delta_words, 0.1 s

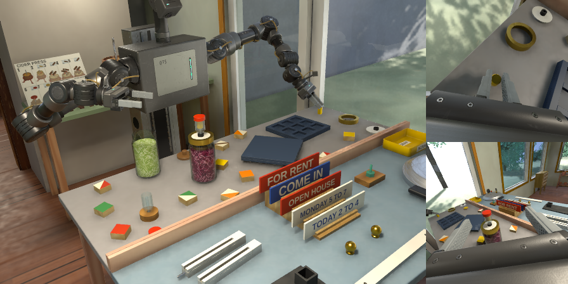R -255 413 1273, 98 11 -17, -16 -8 -98, 110. L 486 691 1882, 62 71 -34, -48 0 -88, 20. Base. Camera 737, -3 41 91, 100 6 0

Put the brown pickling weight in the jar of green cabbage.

R right 0 L up 2 tipaway 0 close 20
